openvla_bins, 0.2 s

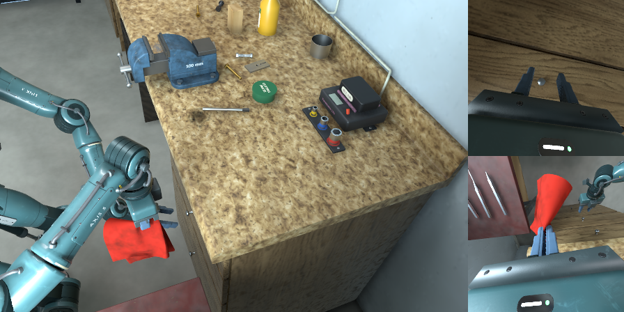R -192 140 839, -4 66 75, -44 -68 58, 4. L -206 204 1297, 70 22 68, -36 -72 60, 45. Base. Camera 1180, 5 -66 -75

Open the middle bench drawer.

128 128 128 128 128 128 7 131 127 128 128 128 128 105 128 128 128
